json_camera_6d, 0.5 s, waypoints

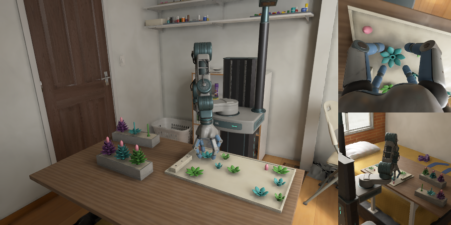R 197 204 1214, 10 95 28, 38 22 -90, 76, tips 0 -48 157, 47 0 157, 0 47 157, -48 0 158. Base. Camera 601, -4 -95 -30
{"arm": {"position": [0.197, 0.204, 1.214], "rotation": [0.920, -0.194, 0.340, 0.379, 0.225, -0.898], "gripper": 0.076, "thumb": [0.000, -0.048, 0.157], "index": [0.047, 0.000, 0.157], "middle": [0.000, 0.047, 0.157], "ring": [-0.048, 0.000, 0.158]}, "base": [0.000, 0.000, 0.000]}

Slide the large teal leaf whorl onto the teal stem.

{"arm": {"position": [0.198, 0.211, 1.216], "rotation": [0.920, -0.194, 0.339, 0.378, 0.225, -0.898], "gripper": 0.071, "thumb": [0.000, -0.044, 0.157], "index": [0.043, 0.000, 0.157], "middle": [0.000, 0.042, 0.157], "ring": [-0.043, 0.000, 0.158]}, "base": [0.000, 0.000, 0.000]}
